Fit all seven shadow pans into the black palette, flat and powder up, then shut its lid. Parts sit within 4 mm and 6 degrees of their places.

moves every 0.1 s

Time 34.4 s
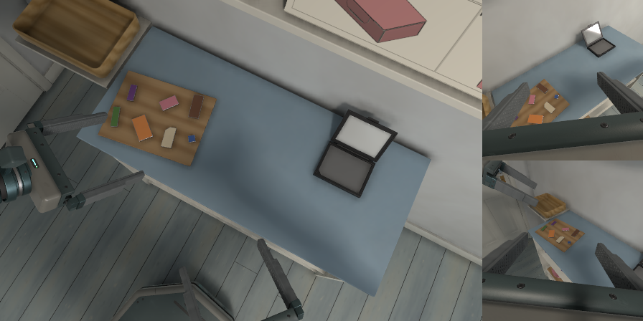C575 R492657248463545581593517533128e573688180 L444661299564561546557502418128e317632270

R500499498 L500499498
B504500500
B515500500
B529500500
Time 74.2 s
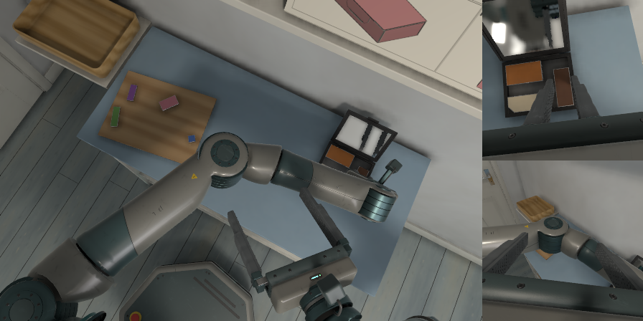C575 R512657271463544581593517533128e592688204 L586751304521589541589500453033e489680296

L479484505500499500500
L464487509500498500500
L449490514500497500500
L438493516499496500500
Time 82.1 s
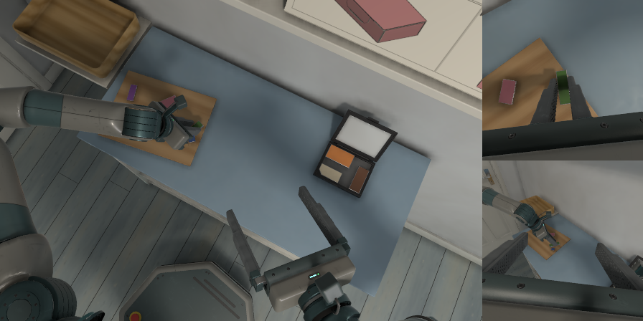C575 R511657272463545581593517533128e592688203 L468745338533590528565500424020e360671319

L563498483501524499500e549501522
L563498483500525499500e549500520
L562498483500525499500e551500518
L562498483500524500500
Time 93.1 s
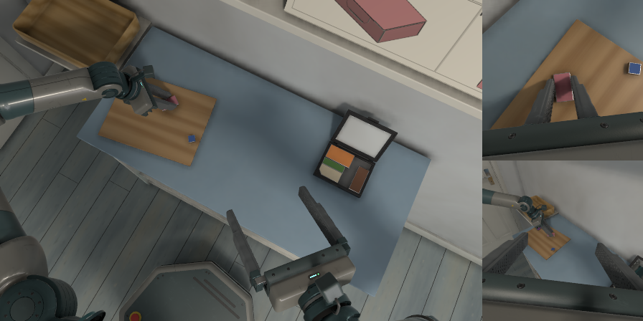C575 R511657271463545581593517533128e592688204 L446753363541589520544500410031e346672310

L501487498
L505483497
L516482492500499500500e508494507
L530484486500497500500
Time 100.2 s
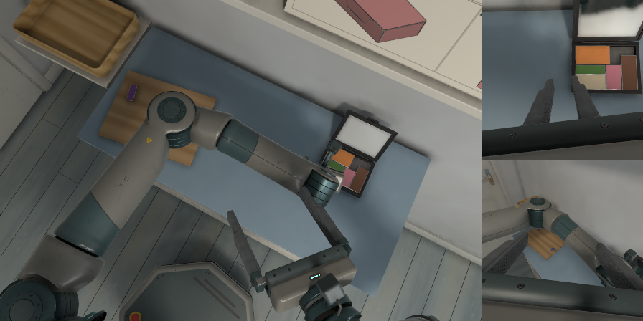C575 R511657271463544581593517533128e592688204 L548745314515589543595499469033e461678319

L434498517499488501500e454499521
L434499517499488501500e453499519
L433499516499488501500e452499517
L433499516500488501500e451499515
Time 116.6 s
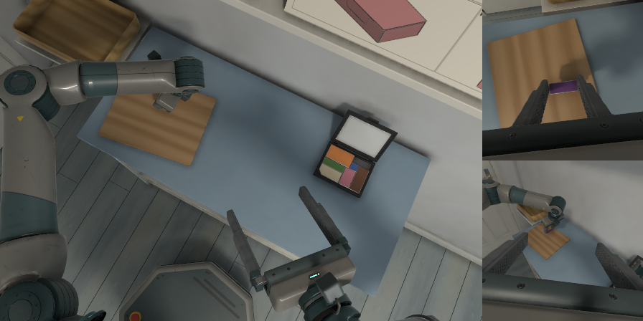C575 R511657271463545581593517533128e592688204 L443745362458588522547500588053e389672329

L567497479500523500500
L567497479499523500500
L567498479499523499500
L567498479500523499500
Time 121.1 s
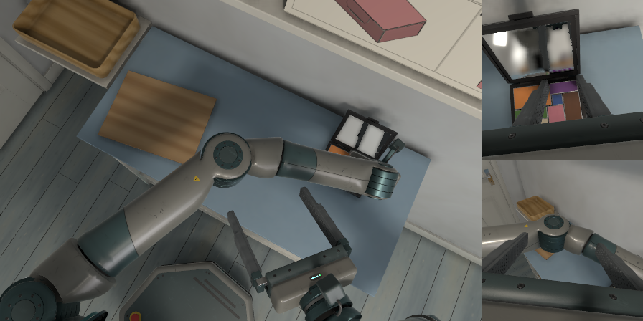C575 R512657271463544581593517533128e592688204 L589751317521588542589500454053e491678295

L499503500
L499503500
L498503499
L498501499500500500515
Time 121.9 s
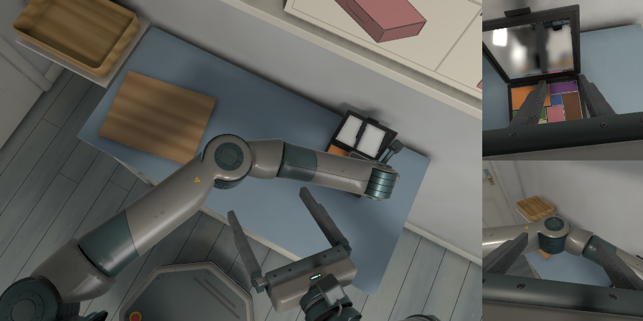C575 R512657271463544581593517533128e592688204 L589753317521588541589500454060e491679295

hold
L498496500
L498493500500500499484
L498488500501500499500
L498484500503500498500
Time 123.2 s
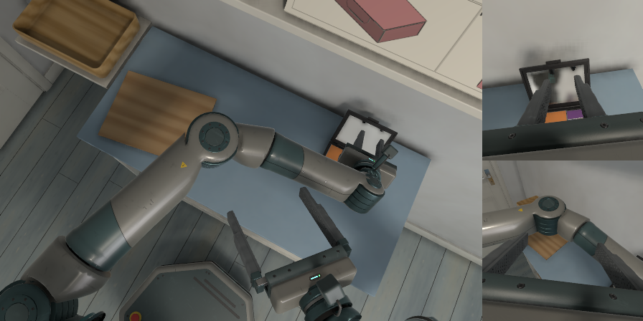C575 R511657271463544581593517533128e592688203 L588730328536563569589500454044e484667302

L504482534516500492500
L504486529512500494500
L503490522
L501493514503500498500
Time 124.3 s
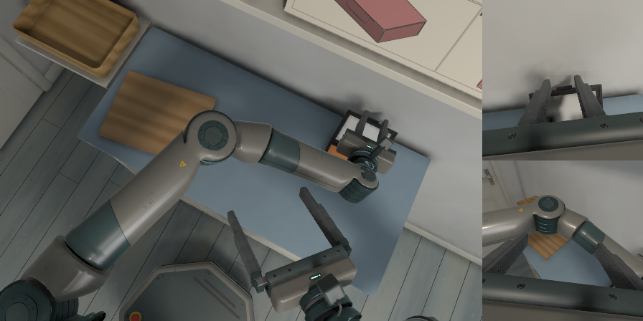C575 R511657271463545581593517533128e592688203 L590725339540550577589500454044e483668304

L501504503
L502506505
L502507506
L501506506
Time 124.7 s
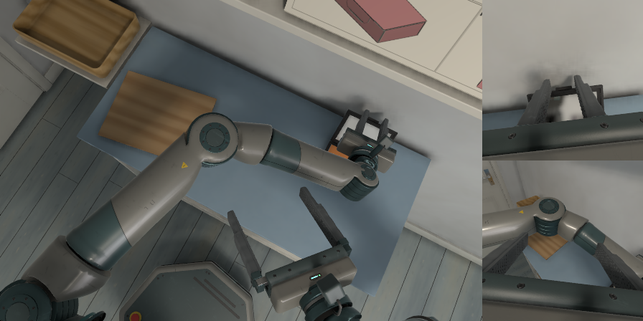C575 R512657271463545581593517533128e592688203 L591727341540550577589500454044e483669303

L500504504
hold
hold
hold
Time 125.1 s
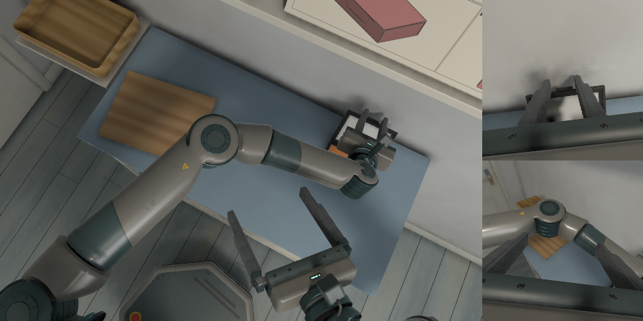C575 R511657271463545581593517533128e592688203 L591729342540550577589500454044e484670303

L499499500500500500484
hold
hold
hold
L498498498
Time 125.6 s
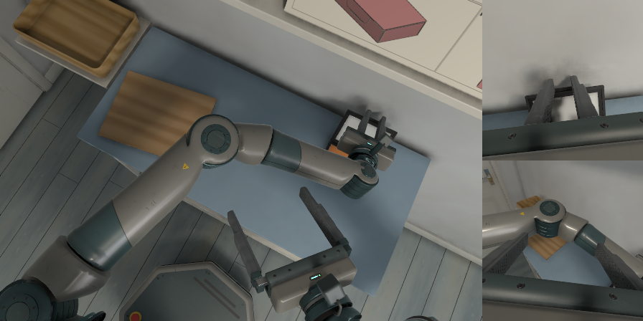C575 R511657271463545581593517533128e592688203 L592729342540550577589500454032e484670303

L496496495500500500495
L493492488
L489487480
L486486475
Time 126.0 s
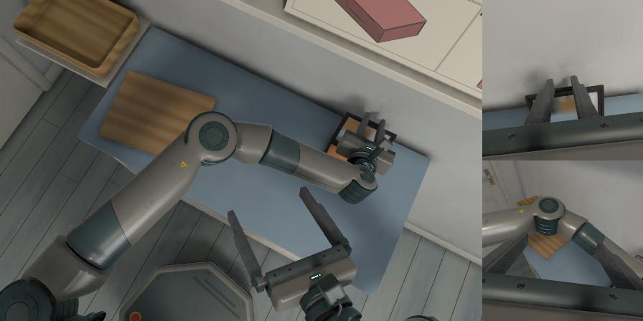C575 R512657271463545581593517533128e592688203 L590727339540550577589500454032e483669303

L485487472e496488505
L486490475
L489494481
L493496488
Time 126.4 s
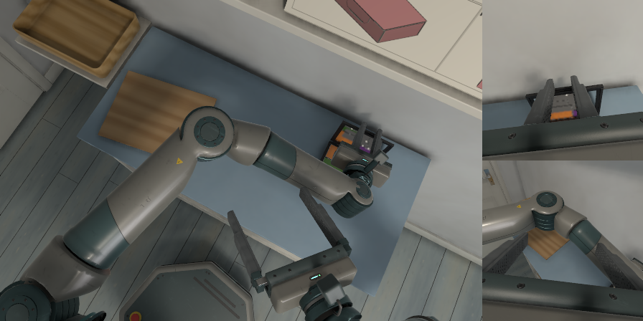C575 R512657271463544581593517533128e592688204 L586723330540550577589500454032e481665305

L495498493
L497498496500501500515
L498499498500501500512
hold
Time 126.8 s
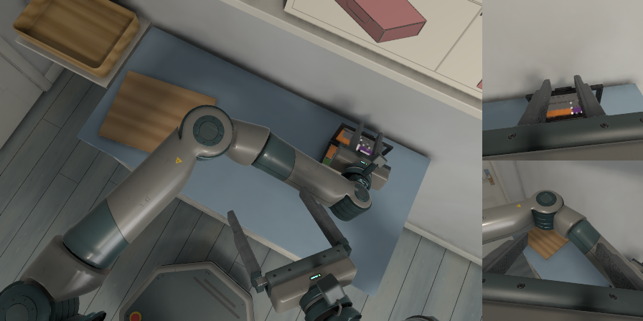C575 R511656271463545581593517533128e592688204 L585723329540550577589500453044e481665305

hold
L500499502497500502526
L501498506492500504500
L503499509487499507500
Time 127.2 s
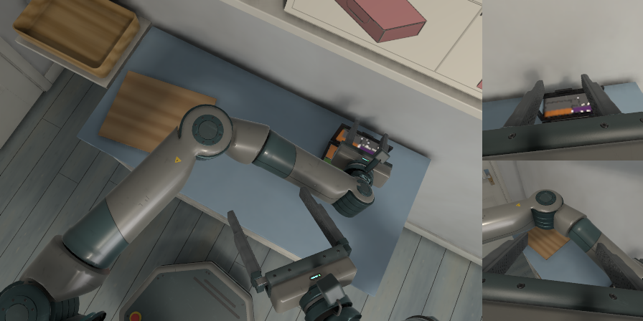C575 R511657271463545581593517533128e592688204 L586723330539555574589500453070e481664305

L504503510482500509500
L503507507480500510500
L500509502479500510500
L496508494479500510500
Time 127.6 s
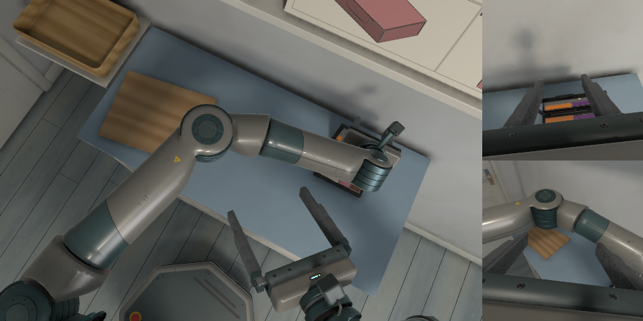C575 R512657271463545581593517533128e592688204 L587726333530574560589501454070e482663304

L492504485480500510500
L488502476481501509500
L483502468483501509500
L480506464486500507500
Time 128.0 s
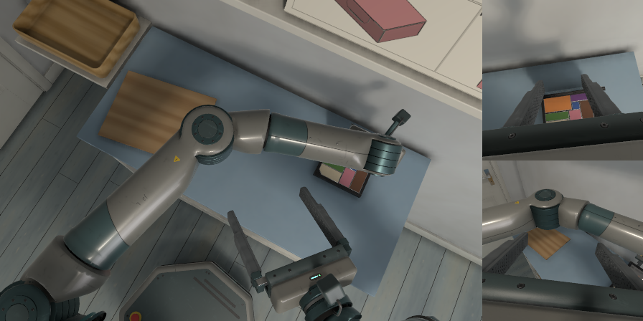C575 R511657271463545581593517533128e592688204 L583727326523587544588500453070e483663303

L479511462
L480517463
L481522467
L484525472
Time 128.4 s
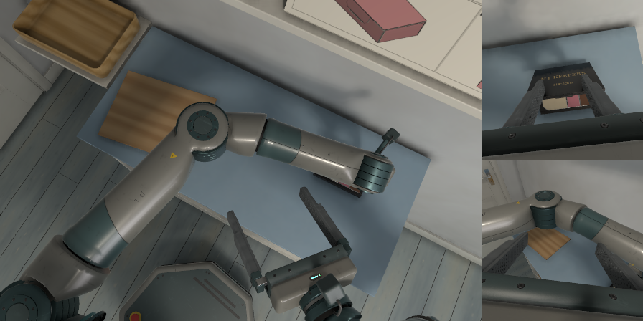C575 R511657271463544581593517533128e592688204 L576733313520590538589500454070e480665306

L486526476e498511502
L488527479e500513500
L490526484
L493524488
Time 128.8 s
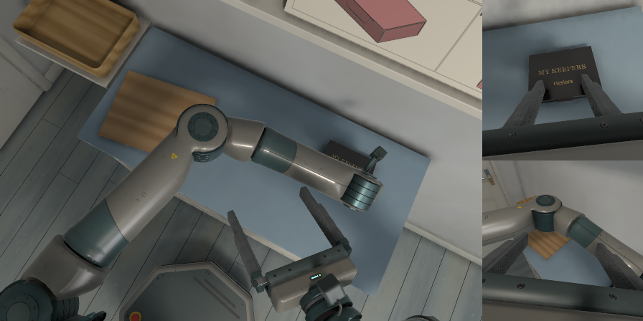C575 R512656271463544581593517533128e592688204 L573742306520591538589500454070e479669307

L495522492
L496519494
L497515496
L498511497
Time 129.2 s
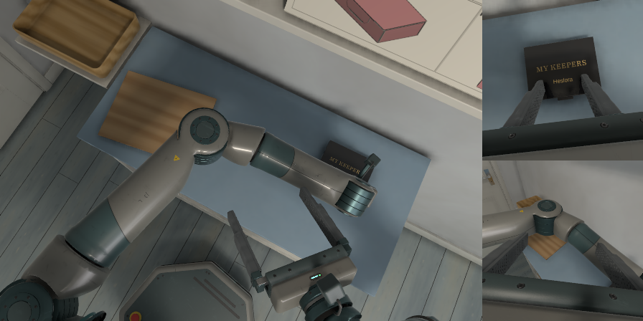C575 R512657271463545581593517533128e592688204 L572748305519591538589500454070e479673306

L498509498
L498506499
hold
L499501500
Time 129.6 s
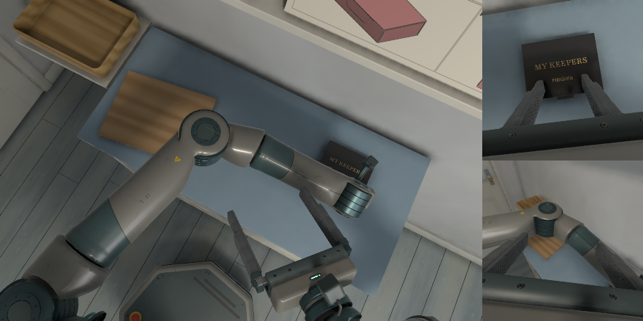C575 R511656271463545581593517533128e592688204 L572751304519591537589500454070e479674306

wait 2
L499493500
L499485500500500500530
L497473503
L493464506
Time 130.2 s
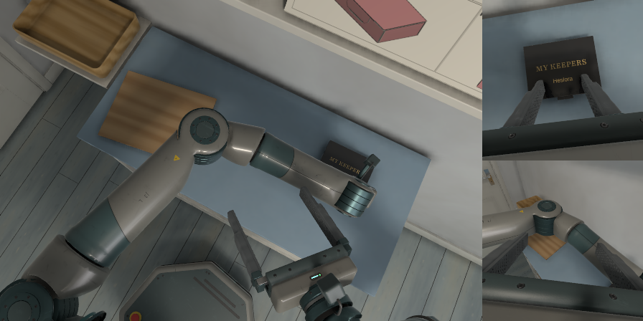C575 R512657271463545581593517533128e592688204 L572747305519591538589500454070e479672307

L484460515
L477460523
L473466528
L474472527
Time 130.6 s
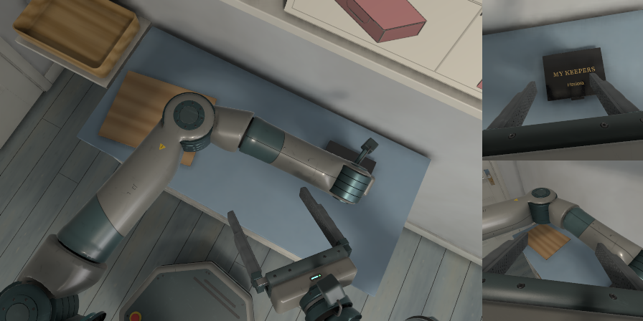C575 R511657271463544581593517533128e592688204 L566735311520591538589500454100e472665312

L479479521
L485485515
L491491508
hold
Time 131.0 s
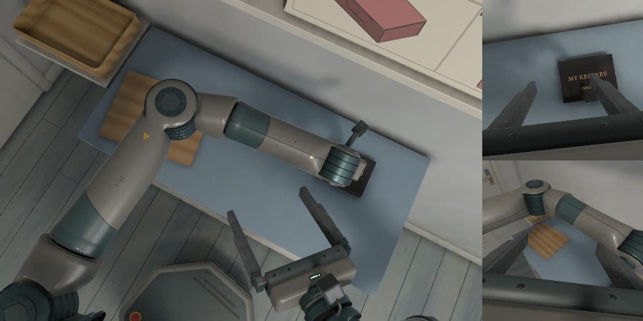C575 R511657271463545581593517533128e592688204 L560729317520591537589500454100e466662316

hold
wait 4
L500499499
hold
hold
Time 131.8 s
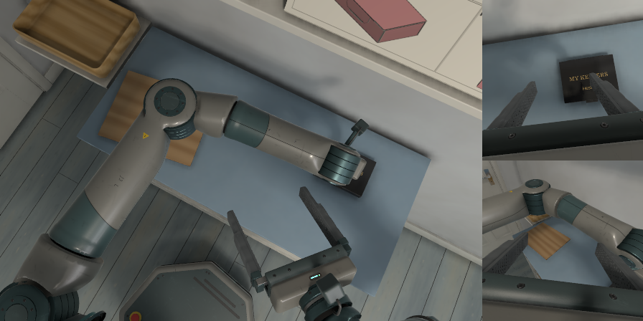C575 R511657271463545581593517533128e592688204 L560729317519591537589500454100e466661316

hold
hold
hold
hold
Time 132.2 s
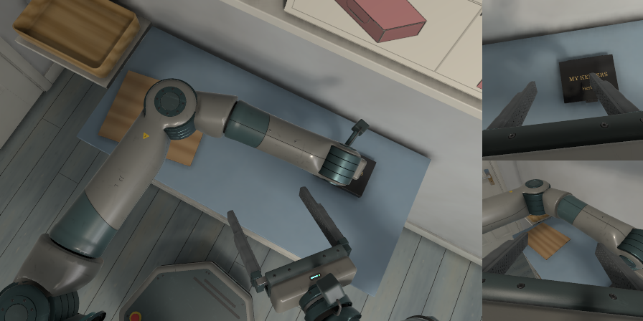C575 R511657271463545581593517533128e592688204 L560729317519591537589500454100e466661316

hold
hold
hold
hold
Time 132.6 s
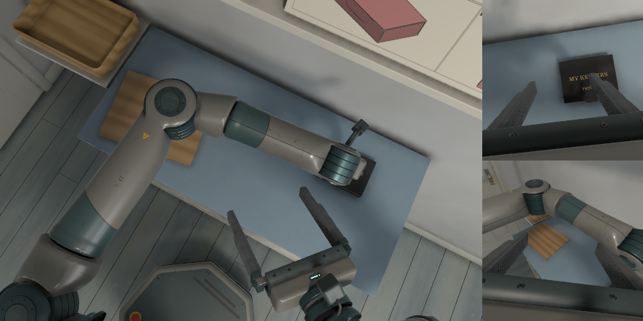C575 R511657271463545581593517533128e592688204 L560729317519591537589500454100e466661316

done
